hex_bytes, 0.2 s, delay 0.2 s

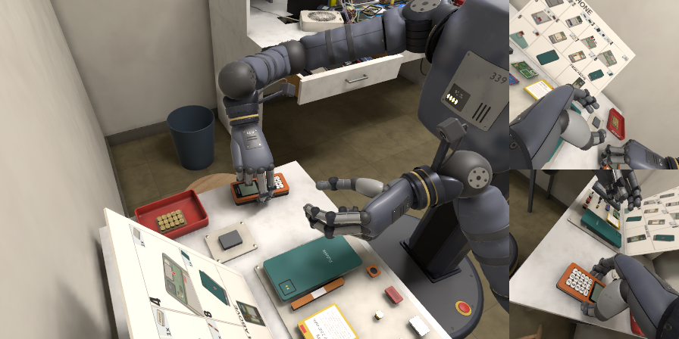R 14 506 481, -1 100 1, 31 1 -95, 49, tips 15 15 124, 24 79 126, 6 79 125, -10 43 56, -22 42 51. L 105 392 342, -87 25 42, 41 -10 91, 39, tips 15 -20 124, 24 -74 125, 7 -74 125, -10 -41 66, -22 -39 59. Base. Camera 1328, 1 69 72, 100 -1 0

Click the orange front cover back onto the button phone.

7FF80383F800800800A7E8219407817F576A7DF7FB7697CB80280280E8087F380E800800800800800800960800800800800800800800800800800800800800800800800800800
